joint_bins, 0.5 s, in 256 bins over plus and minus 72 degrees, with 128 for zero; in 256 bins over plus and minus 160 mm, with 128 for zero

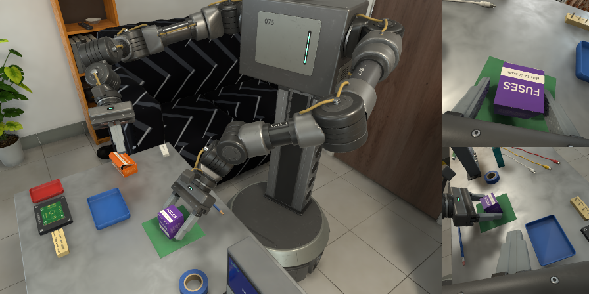R joints 74 37 -64 80 -58 4 -114, 684 -158 163, 36 67 -65, 88 -47 0, 0. L joints 80 11 -107 80 -34 -46 -49, 703 34 22, 75 -14 -65, -19 -98 0, 72. Torso joints 693. Base. Camera 1022 450 624, -64 -51 -58, -63 78 0

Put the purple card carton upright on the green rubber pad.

128 128 128 128 128 128 128 0 134 131 135 141 110 124 140 166 127 128 128 128
